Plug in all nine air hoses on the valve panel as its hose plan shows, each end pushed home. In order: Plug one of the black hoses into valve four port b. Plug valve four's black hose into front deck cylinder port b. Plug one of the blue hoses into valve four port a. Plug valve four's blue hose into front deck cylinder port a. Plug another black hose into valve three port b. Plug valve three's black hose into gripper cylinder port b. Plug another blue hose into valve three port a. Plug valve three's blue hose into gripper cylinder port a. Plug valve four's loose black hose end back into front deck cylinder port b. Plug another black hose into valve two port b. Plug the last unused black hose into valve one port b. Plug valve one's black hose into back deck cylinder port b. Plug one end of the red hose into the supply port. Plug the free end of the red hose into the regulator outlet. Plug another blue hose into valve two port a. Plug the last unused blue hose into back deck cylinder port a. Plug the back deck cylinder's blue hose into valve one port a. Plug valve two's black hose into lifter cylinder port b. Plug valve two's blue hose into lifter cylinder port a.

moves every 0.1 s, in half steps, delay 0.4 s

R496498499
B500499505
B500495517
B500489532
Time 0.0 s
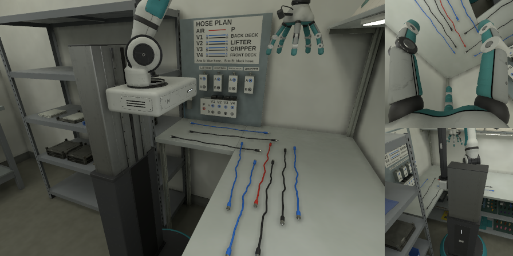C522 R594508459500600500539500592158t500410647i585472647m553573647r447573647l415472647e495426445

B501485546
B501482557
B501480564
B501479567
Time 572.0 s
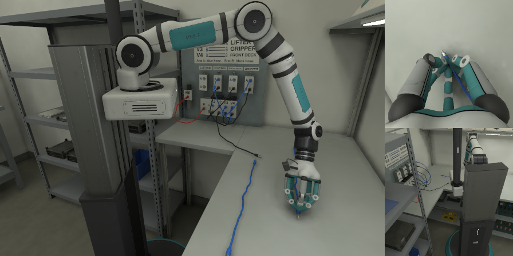C522 R585623387479585451533553578011t500487646i510497646m509510646r491510646l489496645e542485421

R501468506m497501500
R500482503
Rt500500499r504499499
Rt500500499m495499498
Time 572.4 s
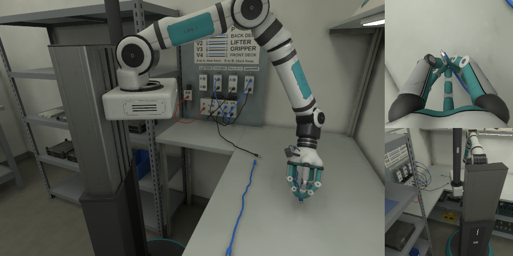C522 R586612390479585451533553578012t500487646i511496646m510511647r491511647l489496646e540476423

Rr504498498
Rm495498498r504498498
Rm494498497
Rr504498498
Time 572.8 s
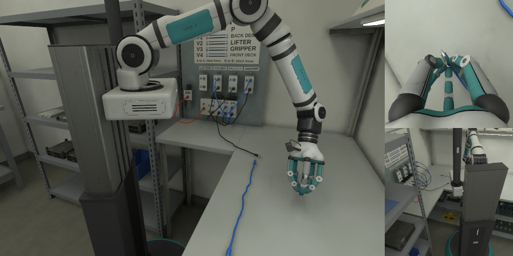C522 R587610390479585451533553578012t500487647i512496646m510511648r491512648l488496646e539475423

Rr505498498
Rm494498497
Rm493498497
Rr505498497
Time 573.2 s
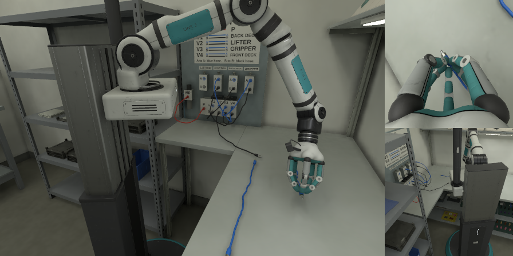C522 R587610390479585451533553578012t500487647i512496646m509511647r491511647l488496646e539475423

hold
Rm492498497r505497497
hold
Rr506497497
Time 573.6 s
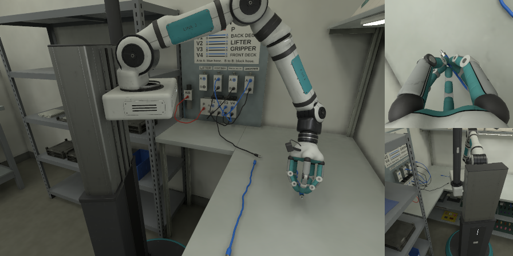C522 R587610390479585451533553578011t500487647i512496646m509511647r492511647l488496646e539475423

R497498500
R490496510502504497500
R482492524506510492500m492498497r507497497
R473490540510516490500
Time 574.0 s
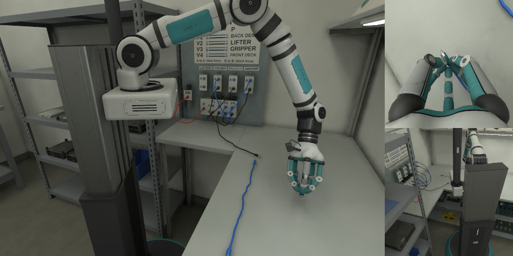C522 R587610390479585451533553578011t500487647i512496646m508510647r491511647l487496646e539475423

R465488554514522488500r508497497
R459488565515526486500
R456486569516528485500
R455486571516530485500m491499496
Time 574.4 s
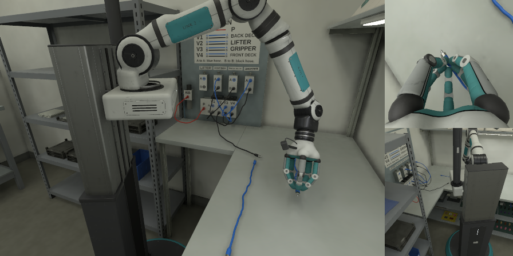C522 R583609396480588456541548578011t500486647i512496646m508510647r491511647l487496646e538470425

R452486571515532486500r508497497
R452486574517532488500
R452486574517532488500t500501500
R451486576514532488500r508497496
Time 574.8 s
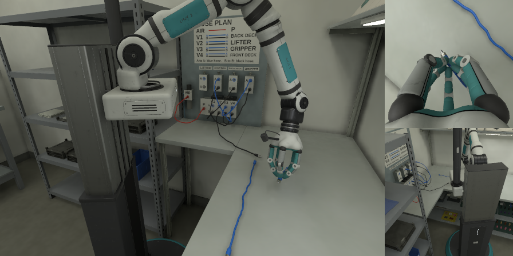C522 R574607411483594471561533572011t500486647i512496646m508510647r491511647l487496646e532460428

R449486579514534488500
R446486582514534488500m490499496
R444484585514532488500
R444484588512532487500r509497496
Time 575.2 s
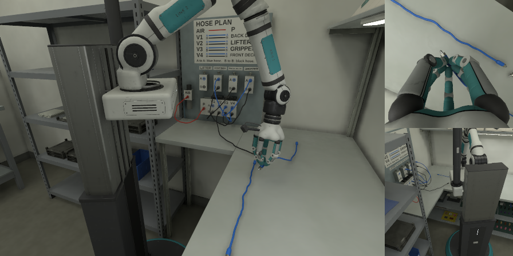C522 R563604428487598485580519557010t500487647i512496646m508510647r492511647l487496646e526452434

R443484590512532487500
R443484590512528487500
R443484590511526488500m490499496
R440484590511524488500
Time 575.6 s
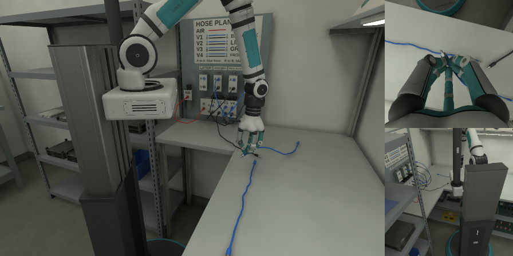C522 R553602445493600495592508539010t500487647i512496646m508510647r492511647l487496646e520446439

R440484590512522487500
R442484591514520485500m489499496
R444482593514518485500
R442480594514516485500
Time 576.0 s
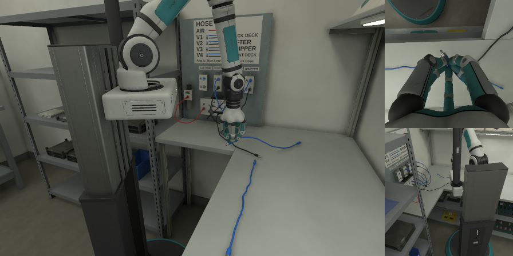C522 R539598468504600504599495516010t500487647i512496646m508510647r492511647l487496646e508439452

R443480597515516486500r509496495
R443480597517516488500
R442480594518516486500
R442480594521516486500m489500496r510496495
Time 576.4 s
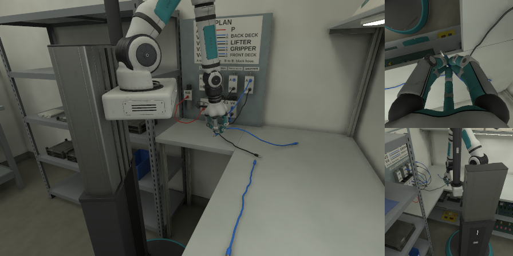C522 R526596488517598512599483501010t500487647i512496646m508510647r492511647l487496646e496436463

R441482593522516487500
R442484591524516488500
R443486590526516489500
R447486588527520490500
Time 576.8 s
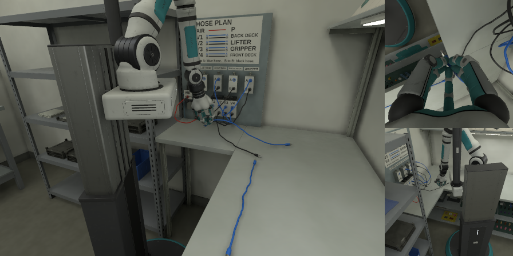C522 R514592510529593522595473485010t500487647i512496646m508510646r492511647l487496646e482435473

R452486584527522490500
R462488579526524492500
R473492570526526495500r511495495
R487496560526526495500m489500497
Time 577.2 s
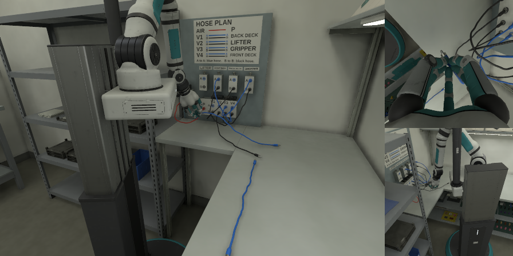C522 R502589528539586532590470469010t500487647i512496646m508510646r492511647l487496646e472436479

R498498553524526495500
R506498549522528497500
R512500544522530497500
R521502538521530496500m489501496r511494494
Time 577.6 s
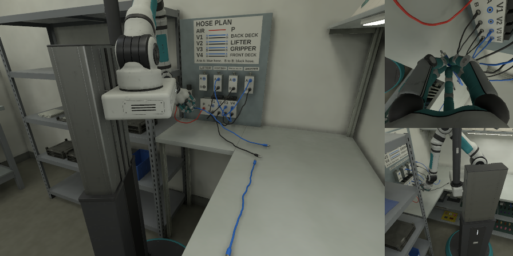C522 R495587545551577539580474446010t500487647i512496646m508510646r492511647l487496646e462441487

R529502534521530496500
R536504529521530496500
R541506525520530497500r511494493
R545508523520532497500
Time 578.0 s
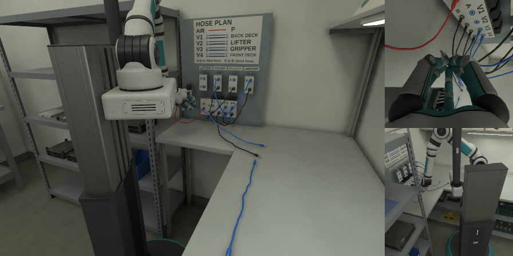C522 R498587557563567538563484424010t500487647i512496647m507510647r492511647l487496646e458450495

R549508521521532496500
R550508523521530496500
R552510524521530496500m489502497
R554512525521530496500r512493493
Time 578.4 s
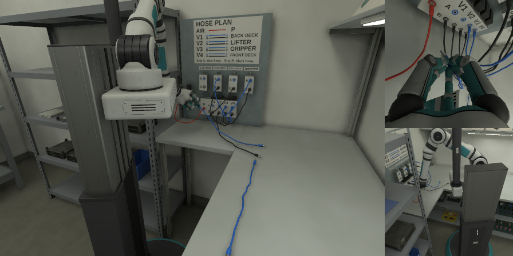C522 R507588564573560532542496409010t500487647i512496646m507510646r492511647l487496646e459458501

R557514527522528497500
R561518533522524497500
R565524533522518497500
R553522529518512496500
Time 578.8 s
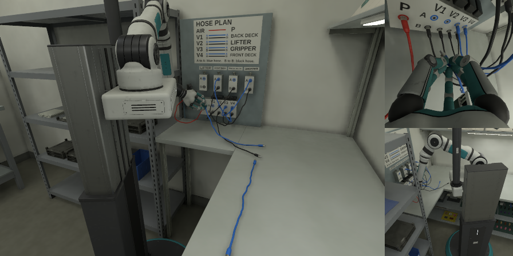C522 R519591570581554522520510402010t500487647i512496646m507510646r492511647l487496646e464468506

R538514523511506498500m490503497
R521506518506502499500
R510500513r512492492
R504498505m489503498
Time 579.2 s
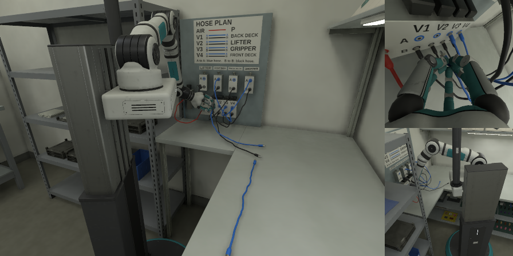C522 R532596577585549517505526403010t500487647i512496647m507510646r492511647l487496646e470480511

R502498501
R500498500
hold
Rr512491492
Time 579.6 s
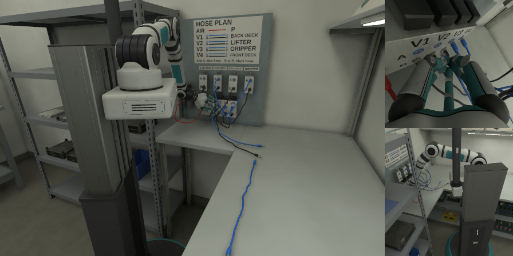C522 R535597581586548517504528404010t500487647i512496647m508510646r492511647l487496646e471483511

hold
Rm490504498
hold
Rr513491492
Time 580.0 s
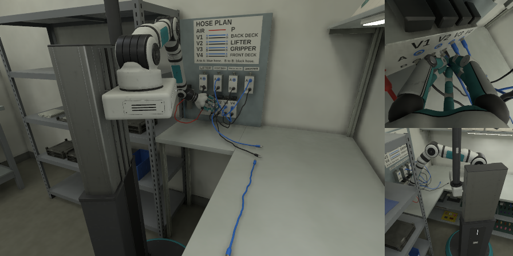C522 R536597581586548518504528404010t500487647i512496647m507510646r492511647l487496646e472483511

hold
R501498498
Rr513490491
Rm490505498
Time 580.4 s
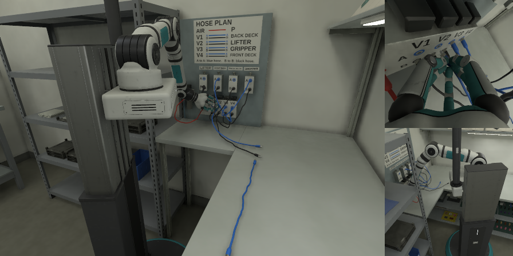C522 R536597581586548518504528404010t500487647i512496647m507510646r492511647l487496646e471483511

hold
hold
hold
hold
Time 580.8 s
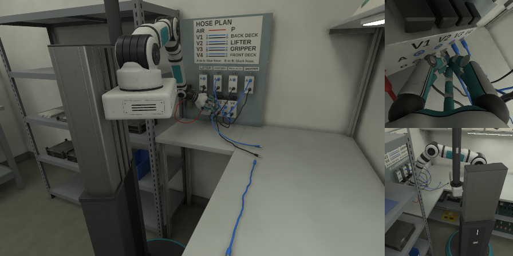C522 R536597581586548518504528404010t500487647i512496647m508510646r492511647l487496646e472483511

Rm489505498r512489490
hold
Rm489505499
R500496497
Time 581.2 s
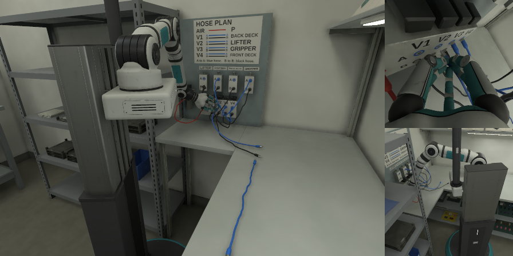C522 R536597581586548518504528404010t500487647i512496647m508510646r493511647l487496646e472483511

hold
R500498497
Rr513489490
Rm490506499
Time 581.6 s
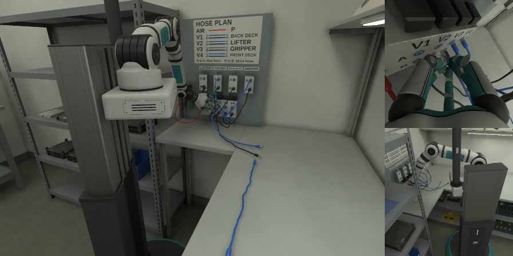C522 R536597581586548518504528404009t500487647i512496647m507510646r492511647l487496646e472483511

hold
Rm490507499
hold
hold
hold
